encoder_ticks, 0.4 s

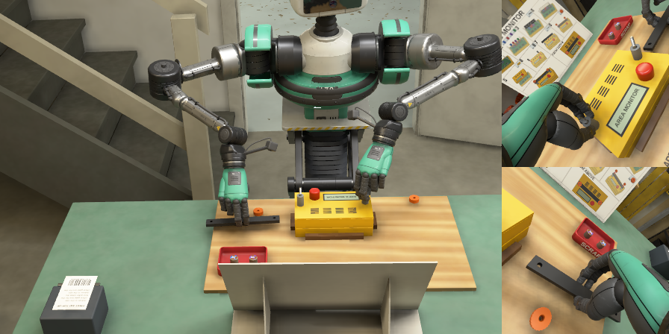R joints 100 64 -102 111 57 -56 57, 553 -237 43, 1 2 -100, 100 3 1, 17, tips 15 28 124, 24 60 125, 6 60 125, -9 40 58, -21 40 53. L joints 120 47 -114 110 78 -46 42, 536 85 106, 1 -3 -100, -87 48 -2, 8, tips 15 -34 124, 23 -58 125, 6 -57 125, -10 -44 55, -22 -42 51. Torso joints 233. Base. Camera 2077 -64 1151, -85 -8 -53, -6 100 -6
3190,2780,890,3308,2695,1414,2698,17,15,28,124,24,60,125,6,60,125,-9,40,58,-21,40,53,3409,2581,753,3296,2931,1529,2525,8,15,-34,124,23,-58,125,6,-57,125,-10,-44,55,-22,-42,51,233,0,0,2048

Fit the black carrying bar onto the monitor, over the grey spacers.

3190,2779,890,3307,2695,1415,2698,2,16,46,119,23,52,123,5,52,122,-10,43,56,-22,42,51,3404,2580,751,3295,2925,1533,2528,0,16,-49,119,21,-48,121,6,-50,122,-10,-44,55,-21,-41,51,233,0,0,2048
